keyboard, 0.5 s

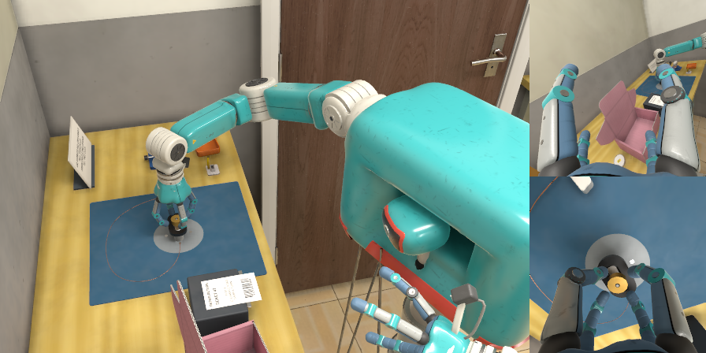R -213 938 1012, 0 100 0, 52 0 -86, 40, tips 0 -27 123, 27 0 124, 0 27 123, -27 0 123. L 135 614 461, -86 7 51, 44 -42 80, 126, tips 0 73 123, 73 0 123, 0 -73 123, -73 0 123. Base. Camera 996, 0 62 78, 100 0 0

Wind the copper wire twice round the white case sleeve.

R> a4 r37 w41 i8 e2 j5
